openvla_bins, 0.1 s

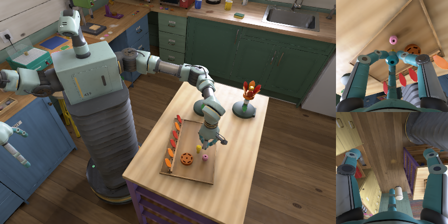R -551 146 750, 0 69 73, 89 -34 31, 142, tips 0 -82 147, 71 41 147, -71 41 147. L 190 158 1042, 1 69 72, -39 67 -63, 23, tips 0 21 146, 16 -9 146, -18 -9 146. Base. Camera 991, 0 -69 -73

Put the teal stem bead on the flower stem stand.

128 128 128 128 128 128 255 128 128 128 128 128 128 128 128 128 131 110 135 128 128 128 15 128 128 128 128 128 128 128 128 128 128 128 128
